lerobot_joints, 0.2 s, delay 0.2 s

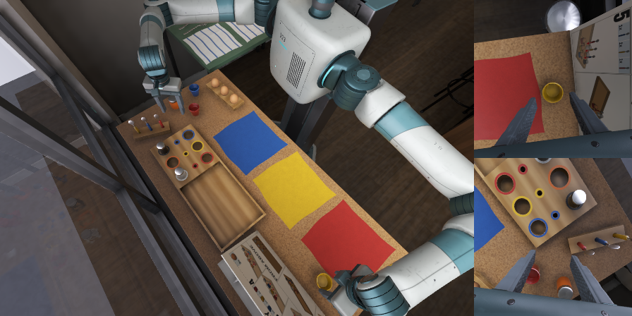R joints 84 38 -77 111 88 -99 19, 565 -172 146, 1 1 -100, 80 -61 1, 70. L joints 84 94 -86 99 -90 88 -77, 415 672 108, 0 0 -100, 99 14 0, 66. Torso joints 664. Base. Camera 629 463 892, -22 -37 -91, -86 52 -1
{"right_j1.pos": 83.9, "right_j2.pos": 38.3, "right_j3.pos": -77.3, "right_j4.pos": 110.9, "right_j5.pos": 87.8, "right_j6.pos": -99.3, "right_j7.pos": 19.1, "right_grip.pos": 55, "left_j1.pos": 83.6, "left_j2.pos": 94.0, "left_j3.pos": -85.7, "left_j4.pos": 99.1, "left_j5.pos": -89.7, "left_j6.pos": 87.6, "left_j7.pos": -76.7, "left_grip.pos": 52, "t1.pos": 663.8, "forward.pos": 0.0, "left.pos": 0.0, "turn_left.pos": 0.0}

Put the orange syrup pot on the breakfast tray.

{"right_j1.pos": 80.7, "right_j2.pos": 52.9, "right_j3.pos": -76.1, "right_j4.pos": 116.3, "right_j5.pos": 87.5, "right_j6.pos": -97.9, "right_j7.pos": 9.8, "right_grip.pos": 55, "left_j1.pos": 83.5, "left_j2.pos": 94.0, "left_j3.pos": -85.7, "left_j4.pos": 99.0, "left_j5.pos": -89.8, "left_j6.pos": 87.5, "left_j7.pos": -76.7, "left_grip.pos": 52, "t1.pos": 664.1, "forward.pos": 0.1, "left.pos": -0.1, "turn_left.pos": 0.0}
